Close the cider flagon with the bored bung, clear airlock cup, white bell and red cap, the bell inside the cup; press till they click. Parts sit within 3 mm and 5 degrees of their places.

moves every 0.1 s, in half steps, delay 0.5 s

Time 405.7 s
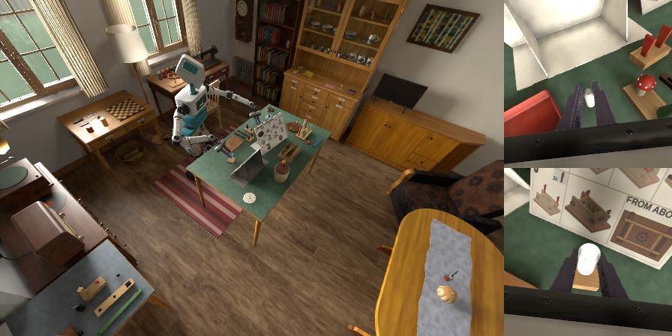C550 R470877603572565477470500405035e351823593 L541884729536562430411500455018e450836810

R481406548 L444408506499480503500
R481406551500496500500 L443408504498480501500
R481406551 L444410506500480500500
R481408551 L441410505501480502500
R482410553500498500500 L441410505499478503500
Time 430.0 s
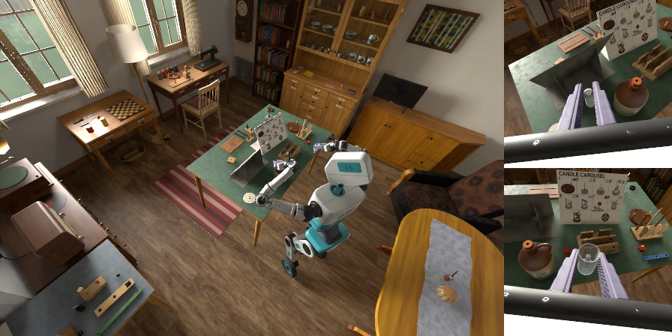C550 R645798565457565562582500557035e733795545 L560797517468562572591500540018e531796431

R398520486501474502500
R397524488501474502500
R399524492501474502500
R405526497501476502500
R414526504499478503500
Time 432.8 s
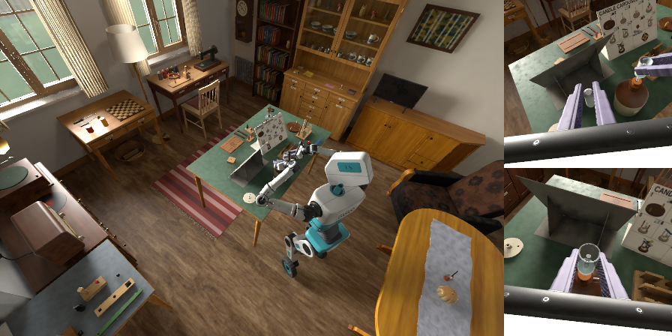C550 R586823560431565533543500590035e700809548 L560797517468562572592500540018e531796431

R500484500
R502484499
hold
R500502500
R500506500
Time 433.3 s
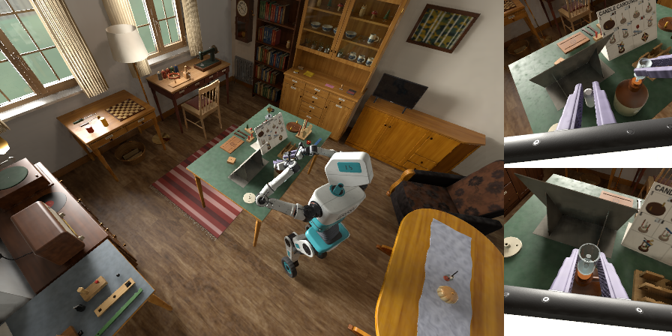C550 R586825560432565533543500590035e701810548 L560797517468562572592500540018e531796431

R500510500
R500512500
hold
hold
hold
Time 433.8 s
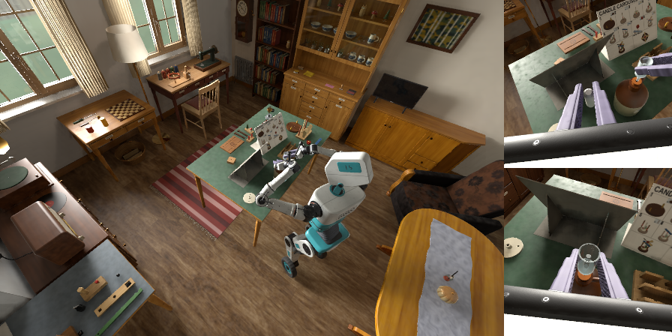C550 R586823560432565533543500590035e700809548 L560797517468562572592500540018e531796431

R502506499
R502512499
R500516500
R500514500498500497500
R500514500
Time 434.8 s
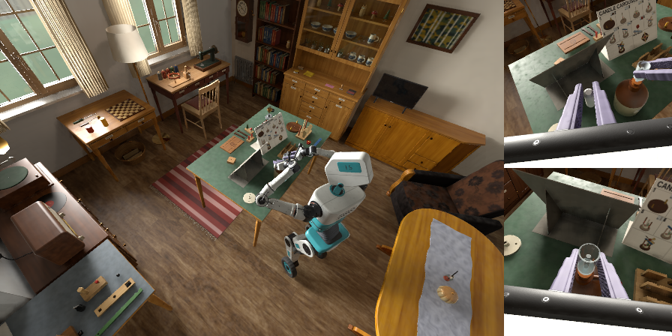C550 R586828560432566533543500590035e701812548 L560797517468562572591500540018e531796431

R502506499497500499500
R502502499497500499523
R501502497
R501502497499500498500
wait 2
R500498500
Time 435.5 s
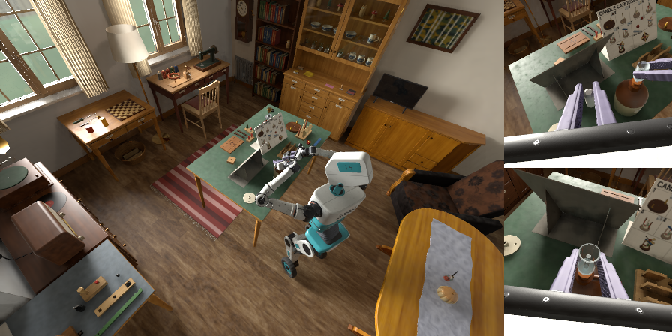C550 R586828560431565533543500590035e702812548 L560797517468562572592500540018e531796431

hold
hold
hold
R513486494
R530472488
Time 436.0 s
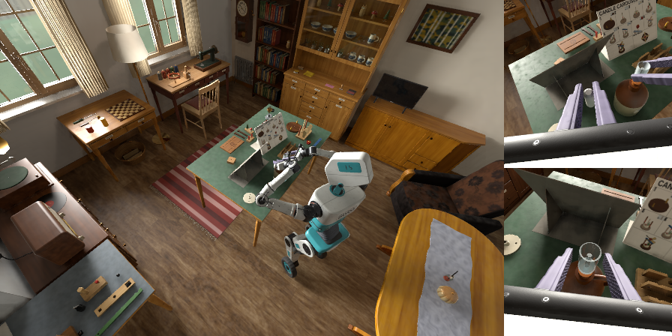C550 R586829559432565533543500590058e701812548 L560797517468562572591500540018e531796431

R550454482e539474505
R566450483500500500518
R569488507501498502500
R565538534
R554570550501498502500
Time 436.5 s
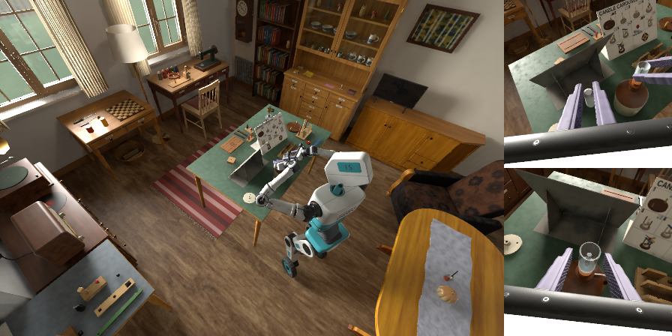C550 R588826559432565532543500590058e702812548 L560797517468562572592500540018e531796431

R544578553501498502500
R537584553
R531586554499498503500
R525588553
R522588552501498502500
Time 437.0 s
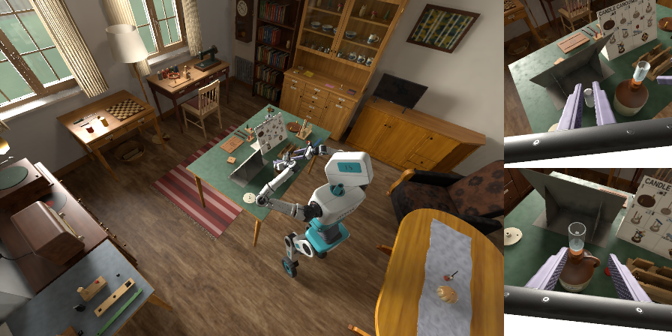C550 R605825561431564533542500591076e718811548 L560797517468562572592500540018e531796431

R514590551
R507592551501498502500e508526490
R492590550
R480588549501500502500
R462586541501498502500
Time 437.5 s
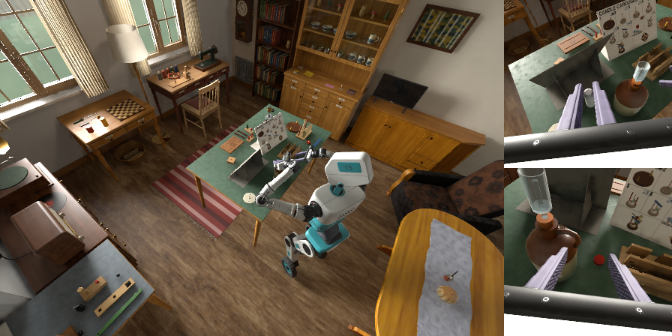C550 R614851577429563531540500592076e735825543 L560797517468562572592500540018e531796431

R450582537502498503500
R443574533
R441568527
R453550519
R469530511
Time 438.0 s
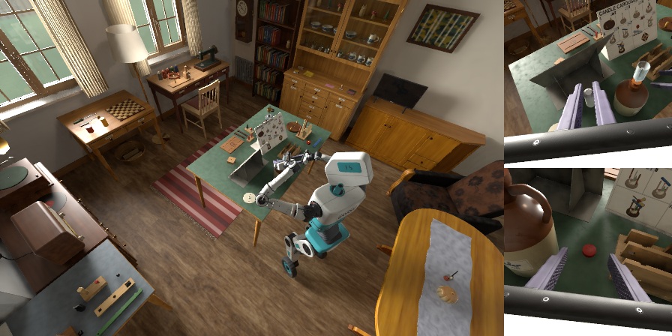C550 R612873589427562530539500592076e732831541 L560797517468562572591500540018e531796431

R486512504
hold
hold
hold
R487508506
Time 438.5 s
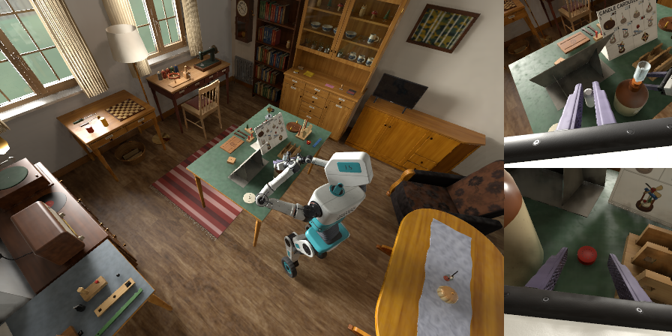C550 R599891596426561530538500593076e715839541 L560797517468562572591500540018e531796431

R475518509
R474518508
R483514506
hold
hold
R500500500
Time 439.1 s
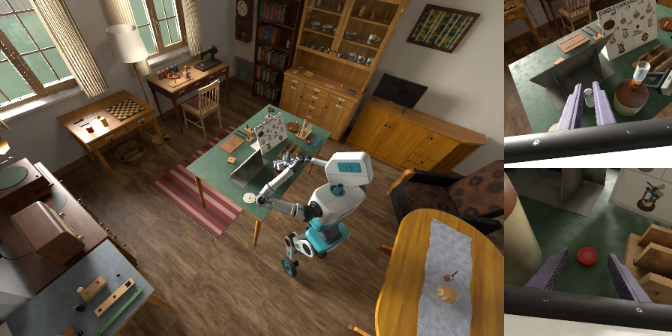C550 R597892597426560530538500592076e711840540 L560797517468562572592500540018e531796431

R500500500500500500460
R498500501500500500460
R498500501500500500460
hold
R500500500500500500460
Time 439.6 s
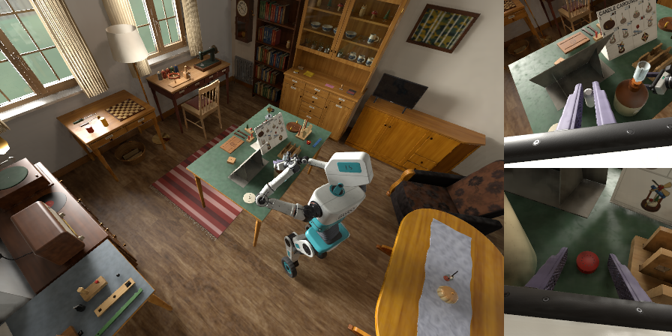C550 R593895598426560530538500592076e706841540 L560797517468562572592500540018e531796431

R500500500500500500460
R500502500500500500490
R500500500500500500490
R500500500500500500490
hold
hold
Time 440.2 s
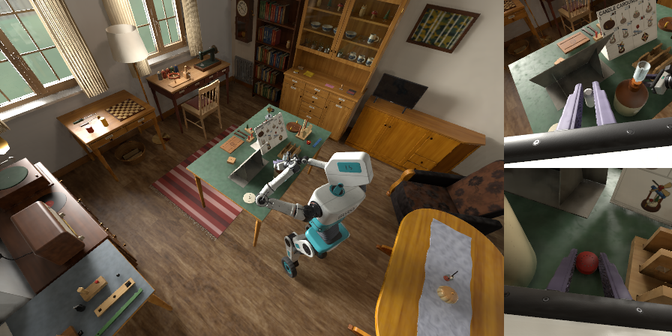C550 R592895599426560530538500593041e705841540 L560797517468562572592500540018e531796431

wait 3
R502480499500502500500 L515502509500506500500
R508456497500504500500 L533504521500514500500
R521428489500508500500 L554510539500522500500
R535412480500512500500 L572514551500530500500
R544404476500516500500 L579518558502534499500
R548404471499516498500 L575518561502534499500
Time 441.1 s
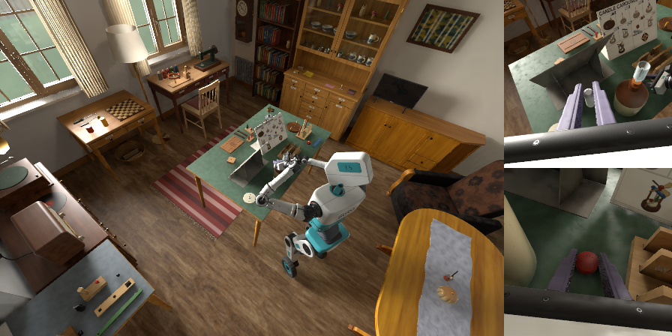C550 R592895598426561530538500592041e706841540 L560797518469562572592500540018e531796432

R550406470499516498500e552466507 L563522564502534499500
R551408469498516501500e547464505 L550524563502530499500
R553408468498516501500 L533520547502522499500
R555408467499516498500 L517512530502514499500
R555410467499516498500 L504506514
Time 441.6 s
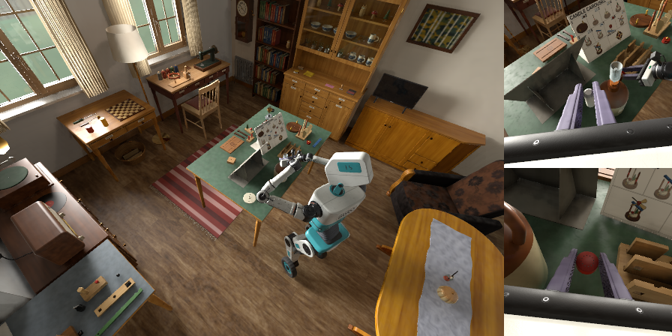C550 R599876595429560538547500588041e717836542 L575800528485562577598500519018e533798440

R555410467499516498500 L501502504500502500500
R555412467499516498500
R557412467500516500500 L500500500
R556412466500516500500e517452503
R556410466499516498500
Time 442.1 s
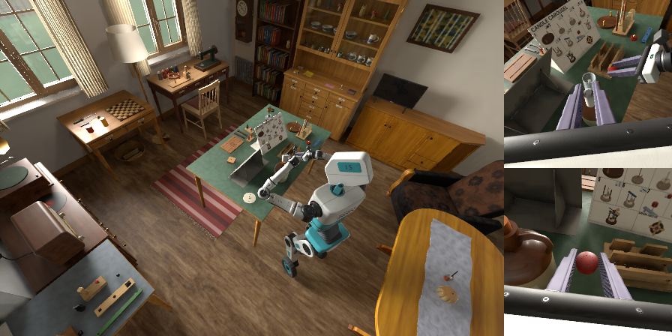C550 R615848585437560549561500579041e731825544 L587806543504562578600499495018e536804448

R556410466499516498500
R558412465499516498500
R556414466499516498500
R553420468499514498500
R540440474499510498500
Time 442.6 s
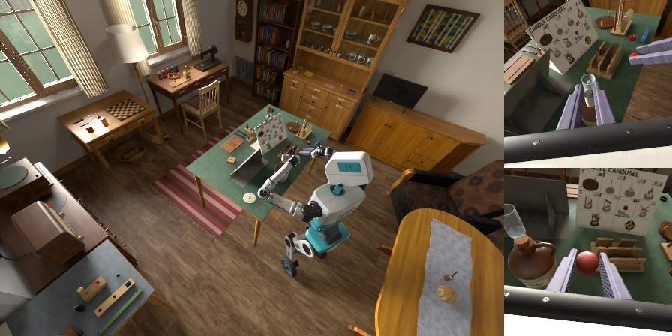C550 R629826577444559557572500570041e735816544 L587806543504562578600500495018e537804448

R525462484499508498500e501462497
R512482492e503476498
Re502492499
hold
hold
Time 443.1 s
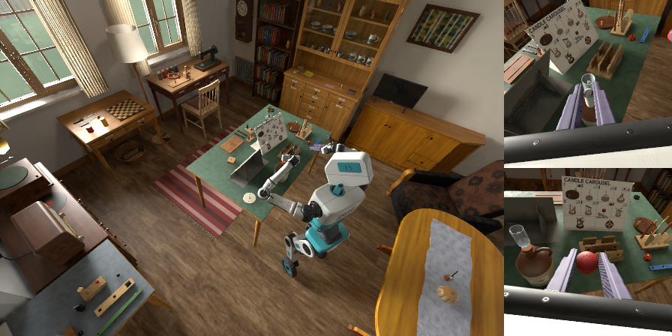C550 R645801568454560566582500558041e736801545 L587806543504562578600500495018e537804448

L501500516
L501500535
L503500556
L504502564
L502502558
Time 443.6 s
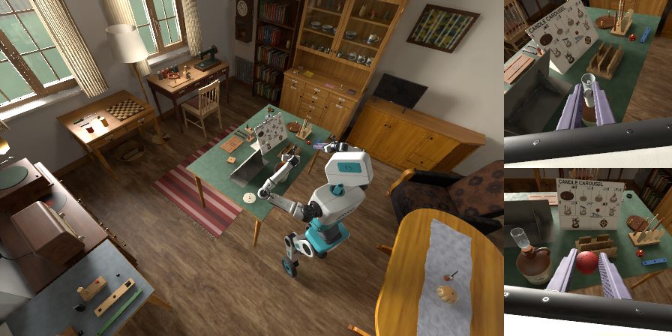C550 R648798566456560566583500556041e736798544 L587806543504562578600500495018e537804448

L501504545
L501508528
L501514516
L502514506
L500514500
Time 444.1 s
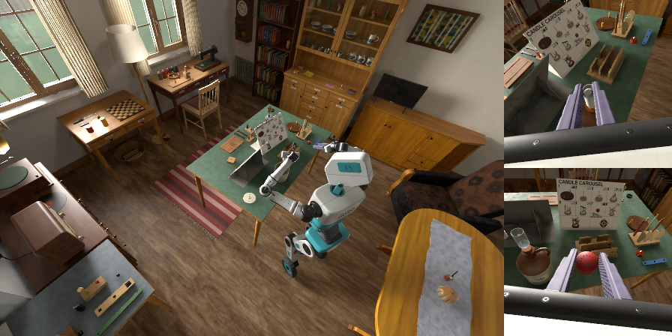C550 R648797566456560566583500556041e736798544 L588806554504563578600499495018e541803455

L499516498
L500520500
L500526500
L500532500
L500530500
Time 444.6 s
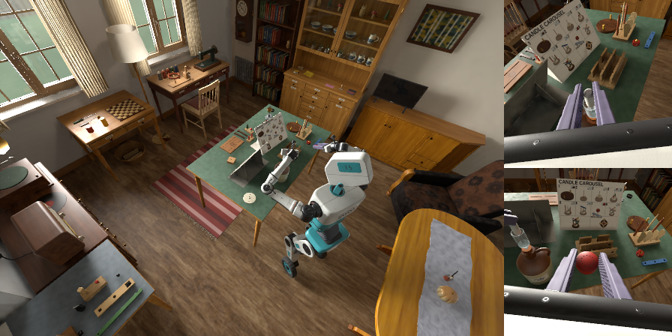C550 R648797566456560566583500556041e736798544 L588809561504562578600500495018e543805459

L500522500
L500512500
hold
hold
L500500500500500500515
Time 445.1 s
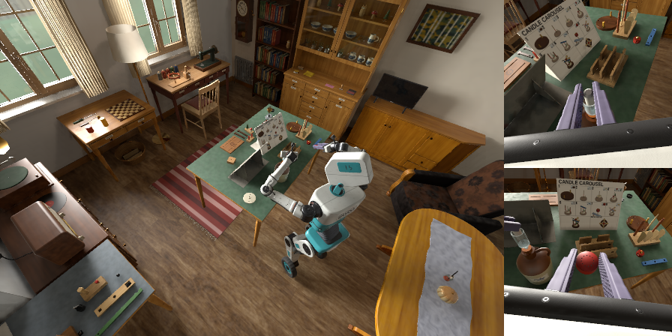C550 R648797566456560566583500556041e736798544 L588815561504562578600500495018e542808457

hold
hold
hold
hold
hold
hold
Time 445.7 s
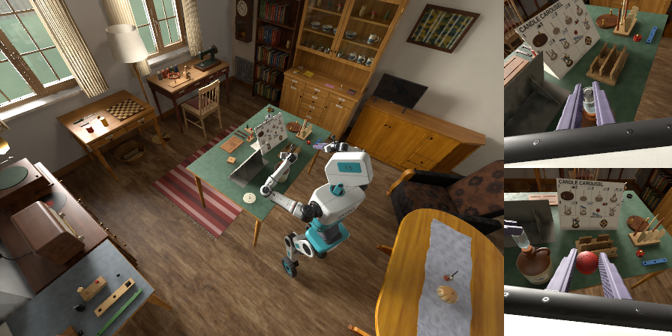C550 R648797566456560566583500556041e736798544 L588818561504562578600500495018e542810457

R483504492500494500500 L499488484
R465510482500488500500 L495474467
R438518471500480500500 L485456448500490500500
R418524463500474500500 L471444433498480501500
R408528462500470500500 L454446425496474501500
R407530463500468500500 L438456423494470499500e478462459
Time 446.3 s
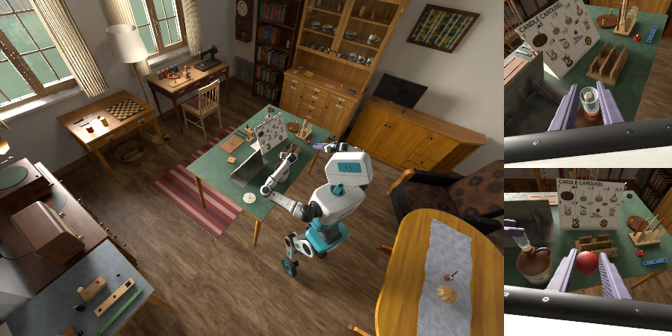C550 R648797566456560566583500556041e736798544 L588818561504562578600500495033e542810457

R404532467498468501500 L429464424497470499500e477468450
R405532471499470503500 L425470425497470499500
R411534484501470502500 L425478425494470499500
R417532494501472502500 L429478432496472501500
R441526501501480502500 L448486450497478499500
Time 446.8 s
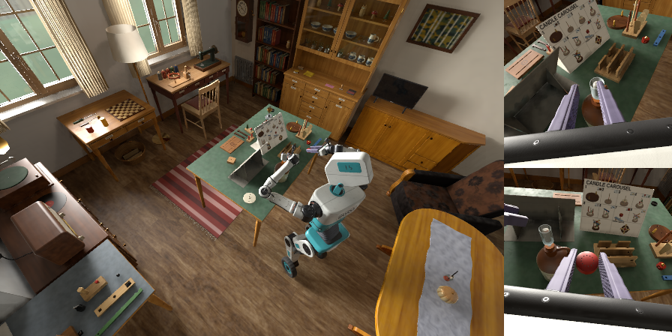C550 R630803558444561556571499571041e726801547 L582807546494562578600500507033e538803450

R464516504501488502500 L466492470497486499500
R486508504498494501500 L483496485498492501500
R497504502
R499500503500500500500
hold
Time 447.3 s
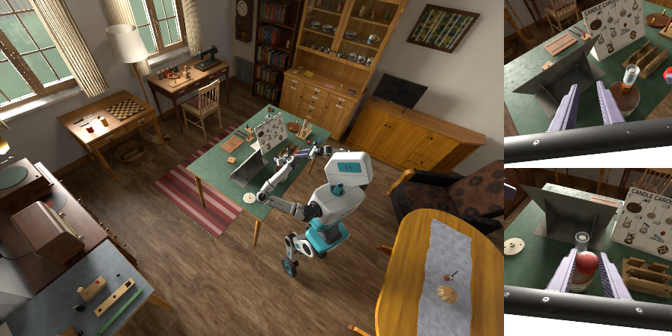C550 R604813552430561537546500589041e713809549 L561798525473564571593500536033e532797435

hold
hold
R486500507
R467500515
R450500523
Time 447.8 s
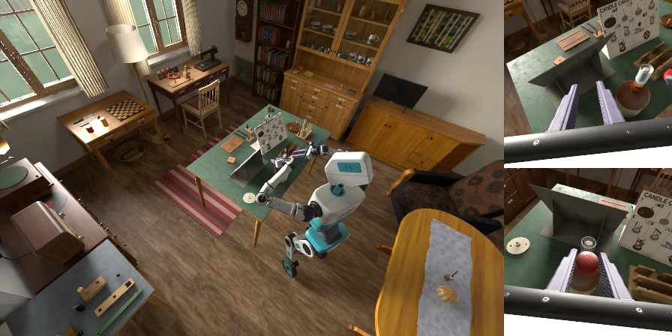C550 R601814553428560534543500590041e712810549 L558798522469565569591500541033e532796434

R444500524
R452502522
R466506517
R480512510
R492516505
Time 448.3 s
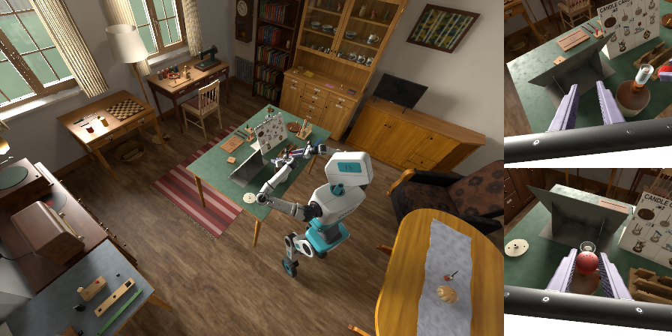C550 R596814555428561534543500590041e709809549 L558798522469565569591500541033e532796434

R498516501
R500514500
R500514500
R500516500
R500518500
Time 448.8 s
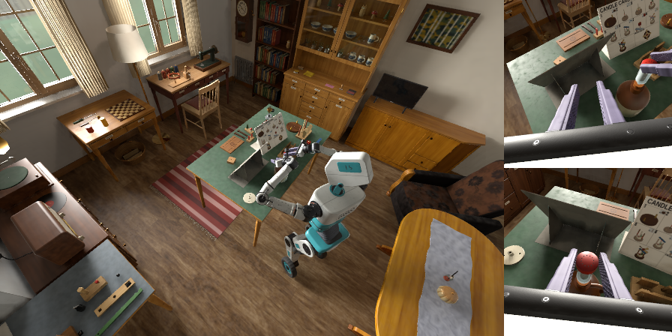C550 R586816560428561534543500590041e700809548 L558798522469565569591500541033e532796434

hold
hold
R501512502498500497500
R499518503
hold
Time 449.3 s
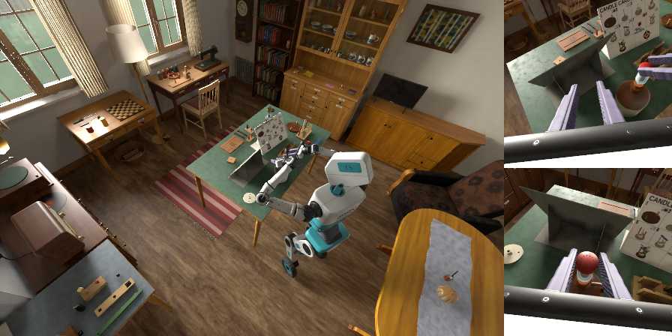C550 R586820560428560534543500590041e701812548 L558798522469565569591500541033e532796434

R501518502498500494500
hold
hold
R501508502499500498500
R502502499500500500523
R502500499
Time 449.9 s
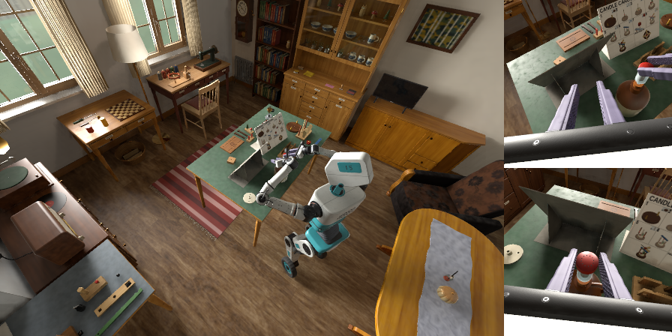C550 R586820560428560534543500590041e701812548 L558798522469565569591500541033e532796434

R502500499500500500500
hold
R500500500
hold
hold
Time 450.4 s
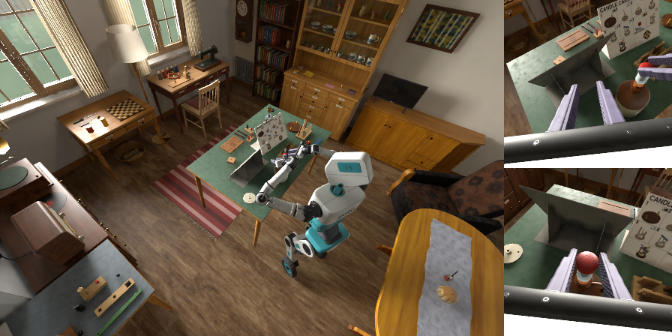C550 R586820560428560534543500590041e701812548 L558798522469565569591500541033e532796434

hold
R514488493
R531474485
R548450478e529472505
R556432473e535458506
R561428470
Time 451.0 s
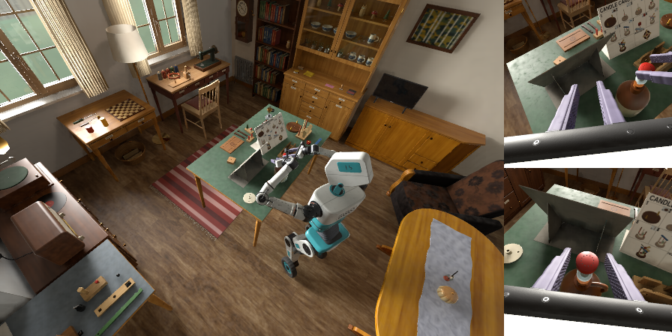C550 R586820560428560534543500590064e701812548 L558798522469565569591500541033e532796434

R560432471
R546452479
R527470487
R512486492
R503494498
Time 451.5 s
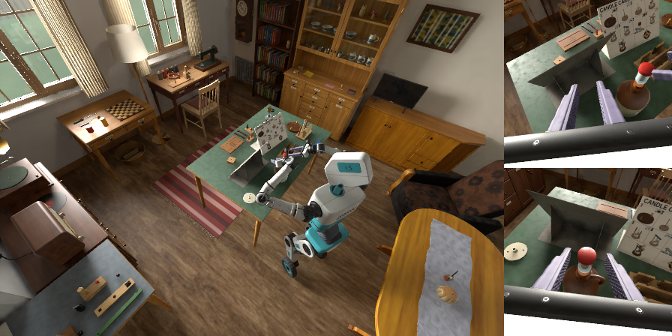C550 R595810555428560534543500590064e707807549 L558798522469565569591500541033e532797435

hold
hold
hold
hold
hold
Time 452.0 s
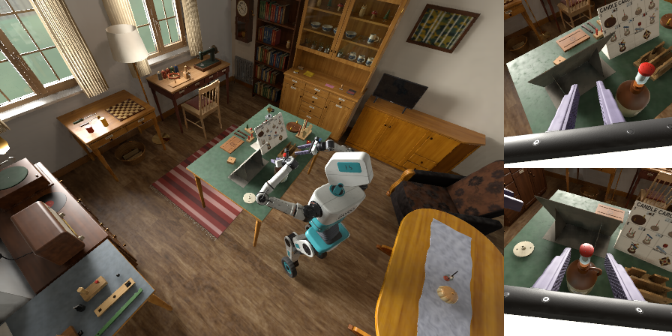C550 R606798550428560534543500590064e713800549 L558798522469565569591500541033e532796434

hold
hold
hold
hold
hold
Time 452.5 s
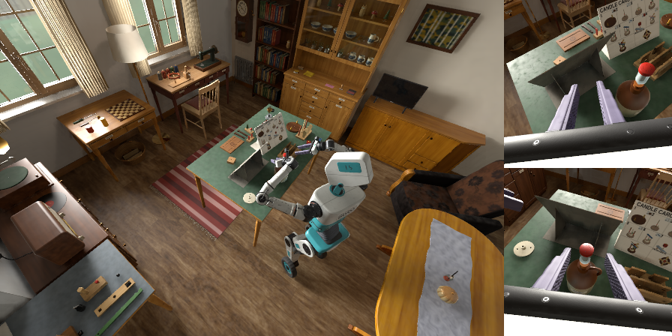C550 R606798550428560534543500590064e713800549 L558798522469565569591500541033e532796434

hold
hold
hold
hold
hold
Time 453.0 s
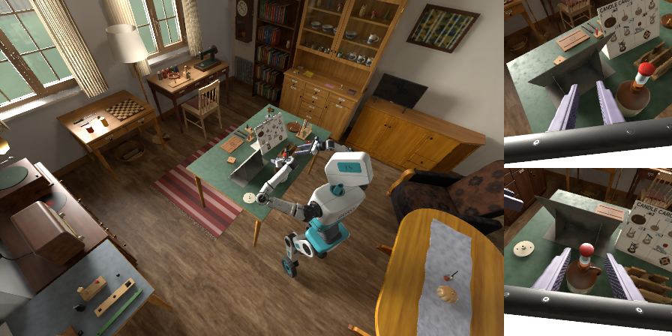C550 R606798550428560534543500590064e712800549 L558798522469565569591500541033e532796434

done
